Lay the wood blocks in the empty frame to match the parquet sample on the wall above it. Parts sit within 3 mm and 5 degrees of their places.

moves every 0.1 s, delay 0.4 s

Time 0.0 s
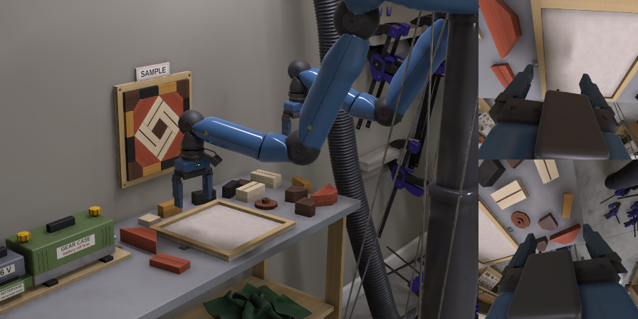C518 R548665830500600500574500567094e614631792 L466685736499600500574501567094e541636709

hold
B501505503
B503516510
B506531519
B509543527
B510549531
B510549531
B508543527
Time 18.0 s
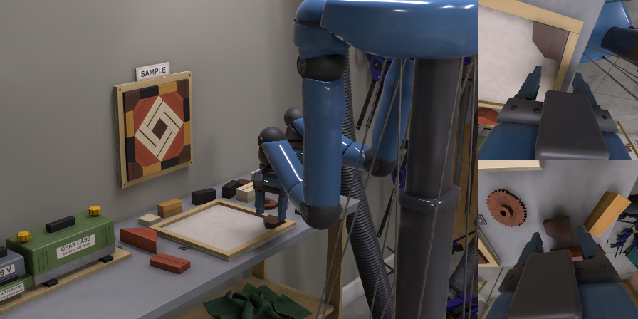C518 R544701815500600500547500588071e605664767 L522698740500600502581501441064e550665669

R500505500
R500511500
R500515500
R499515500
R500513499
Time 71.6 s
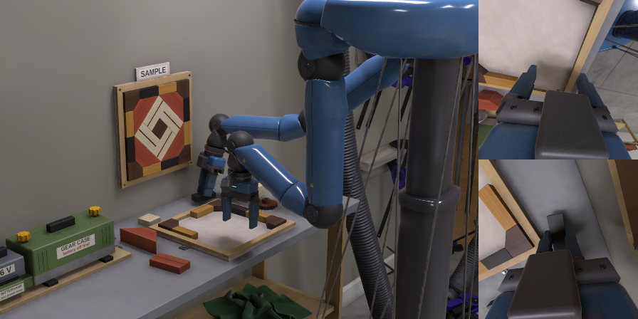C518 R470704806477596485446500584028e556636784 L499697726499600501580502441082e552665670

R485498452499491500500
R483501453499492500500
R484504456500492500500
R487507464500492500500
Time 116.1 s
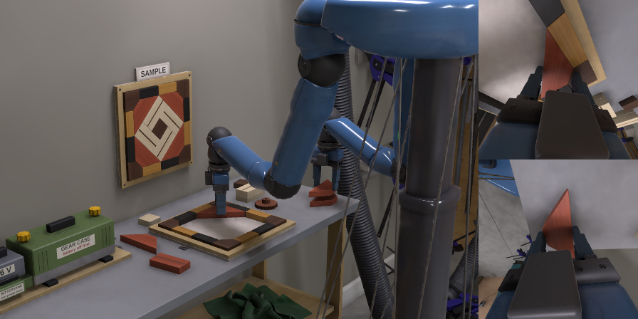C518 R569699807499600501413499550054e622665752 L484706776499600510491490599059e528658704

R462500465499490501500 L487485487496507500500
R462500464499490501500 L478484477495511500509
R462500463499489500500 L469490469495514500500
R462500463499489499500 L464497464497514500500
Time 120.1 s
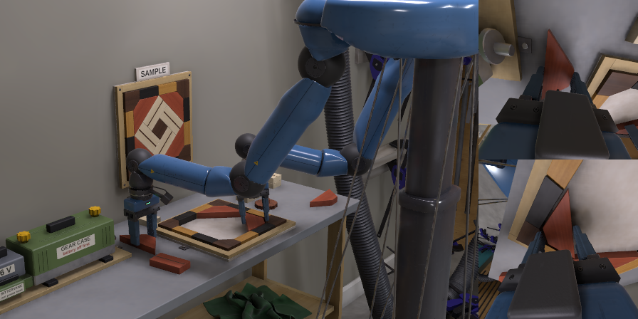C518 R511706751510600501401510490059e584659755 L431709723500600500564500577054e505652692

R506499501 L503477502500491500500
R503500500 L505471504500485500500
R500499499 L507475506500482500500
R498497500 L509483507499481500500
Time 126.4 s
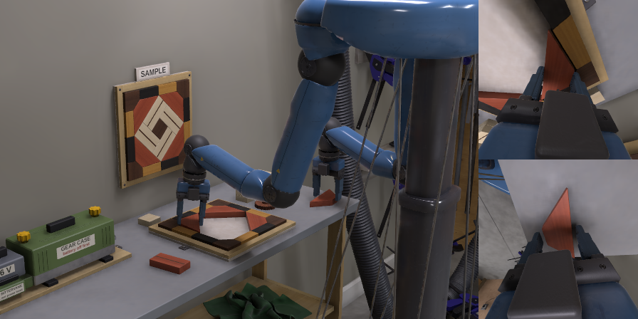C518 R572709809500600500415500553068e623665750 L462706747489599499401489490054e527661694

R500499499500500500490
R499493498500501500490 L496500499
R496485496500502500500 L492500499
R488477488501505500500 L494500499
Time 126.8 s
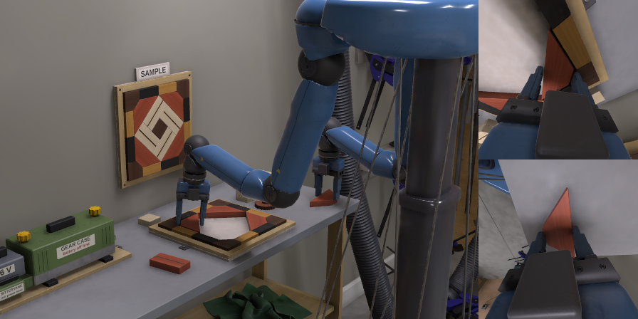C518 R572709809500600500415500553054e623665750 L462706747489599499401489490059e526661694

R478472479501508501500
R470476470501510503500 L500499500
R464483465501511504500 L501496500
R462491463500511503500 L502491499500500499500
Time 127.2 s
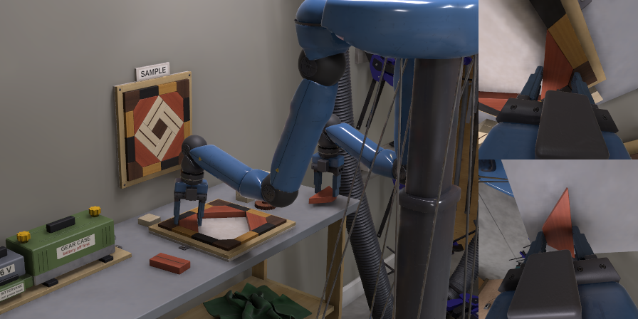C518 R570704808500600500417500555054e623665750 L460706747489599499401489490059e525660694

R463497462499511502500 L501486495500500497500
R463500462498511502500 L498482485501500495500
R463500462498510501500 L495481475501500493500
R463500462498510501500 L493488464501500494500
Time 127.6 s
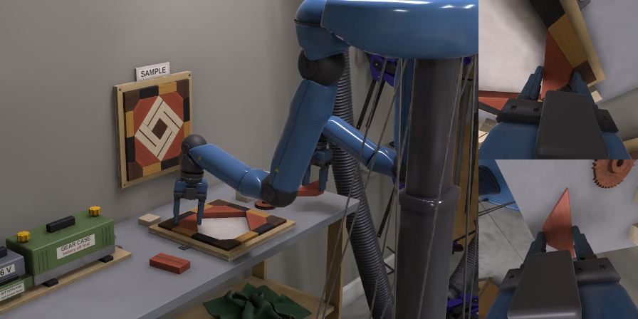C518 R557695794497600503426495567054e623665753 L461705746489599499401489490059e525660695

R462500462498511500500 L492495458500500495500
R463500462498511500500 L491500455
R463500462498511499500 L490500456500500499500
R464500462498511498500 L491500456
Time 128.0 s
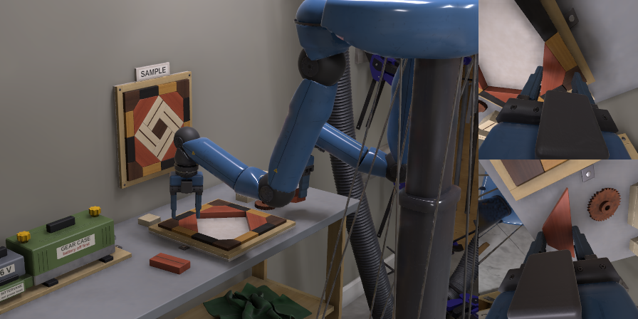C518 R541695778496600502438496578054e617665757 L459698738497600500401497490059e523660693

R464500462499511498500 L490500456
R463500463499511498500 L490501457
R463499463499511498500 L491500460
R463499463500511499500 L493500466
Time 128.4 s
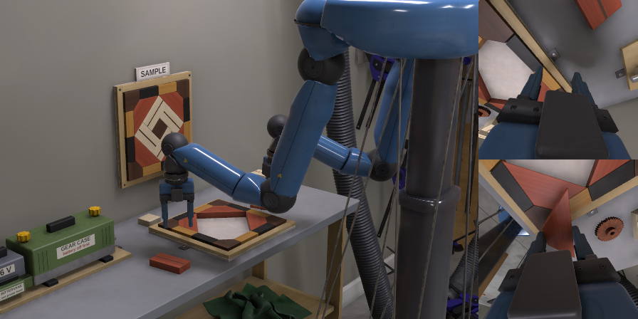C518 R527695763497600501450498587054e603664758 L456697721500600501401500490059e524661686

R463500462500510500500 L495500474
R464502464499510501500 L497500485
R466504466499511501500 L498499493
R472507472500510501500
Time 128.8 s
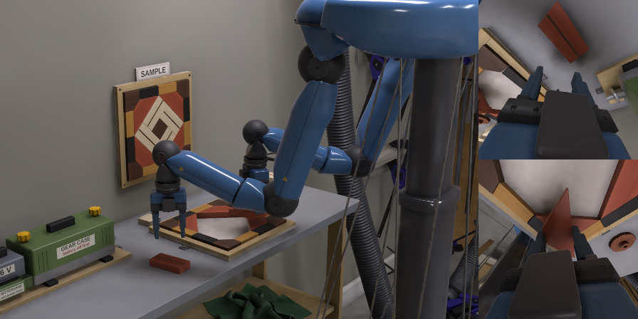C518 R509695744501600500467500595054e587660754 L452698701500600501400500490059e525662681

R479509479500509501500 L500500500
R488508488499506501500
R494505494499503501500
R498502499500501500500
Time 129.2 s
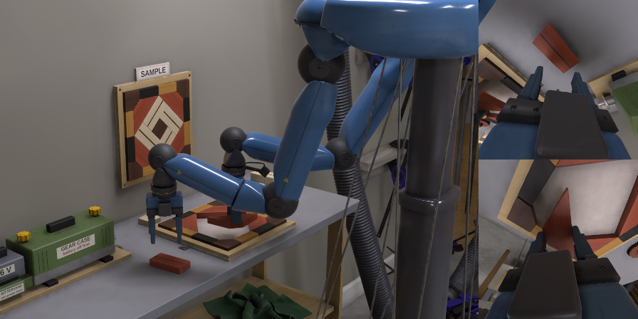C518 R494696728501600500483500599054e572652747 L450697695500600500401500490059e524662679

hold
hold
hold
hold
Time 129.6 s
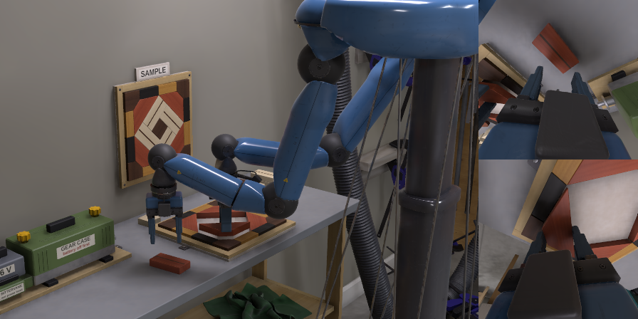C518 R489699724500600500491500600054e566649744 L450698695500600500401500490059e524662679

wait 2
R501501501
R501503502
R500505502499500500500
R500507501498500500500
R500509501496500500500
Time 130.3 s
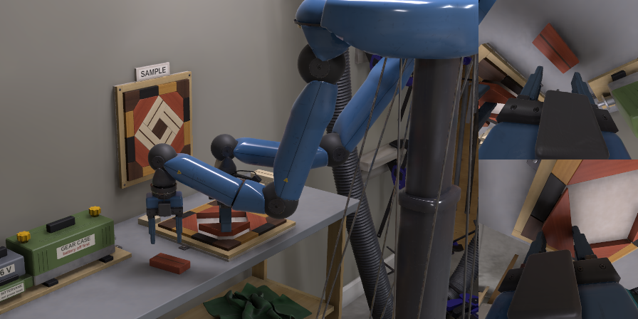C518 R489700724501600500491500600054e566648744 L450698695500600500401500490059e524662679

R500510501495500500500
R501508501496500500500
R501506501497500500510
R500503500498500500505
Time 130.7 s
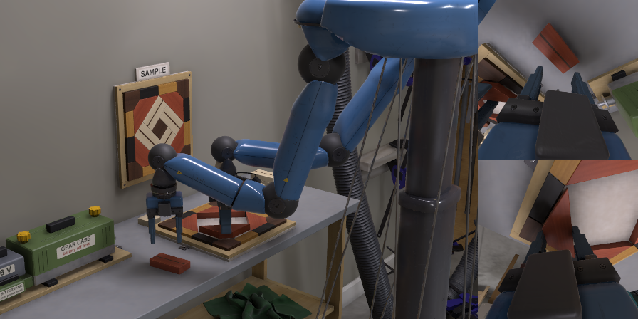C518 R489702724501600498491502600054e566649744 L450698695500600500401500490059e524662679

R500501500
hold
hold
hold
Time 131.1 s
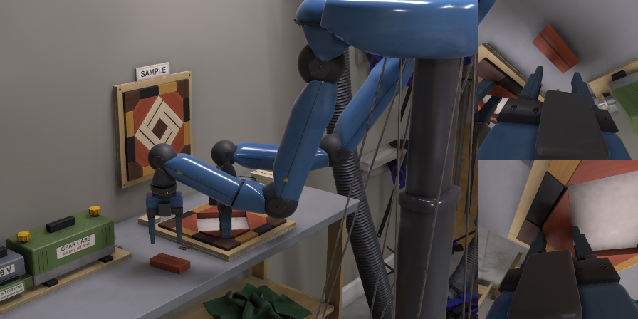C518 R489705725501600493491507599054e567649746 L450698695500600500401500490059e524662679

R500500499
R500500496
R501499493
R501499494
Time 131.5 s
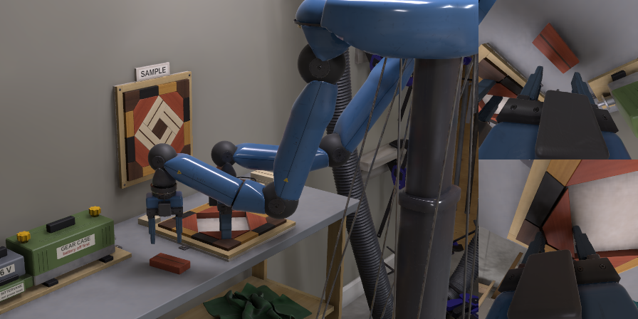C518 R489706725501600492491509599059e567649746 L450698695500600500401500490059e524662679

L501499500500500500504
R500499501 L501499501
R500497503 L502499505500501500500
R501491504502500500500 L507499515500504500500
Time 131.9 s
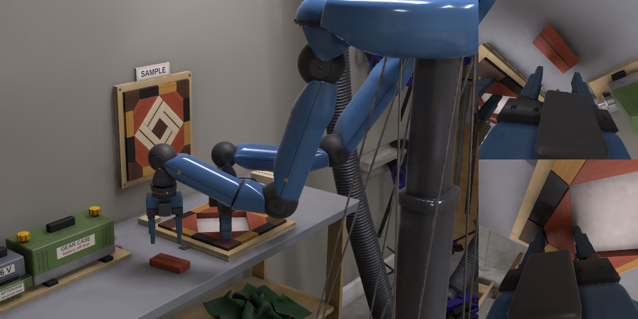C518 R489706723501600492490508599059e567649746 L450698695500600500401500490059e524662679

R504486506503500500500 L513500527500506500500
R511483515504500500500 L518500537500507500500
R520483526505500501500 L521499543500507500500
R527488534504500501500 L522499546500507500500
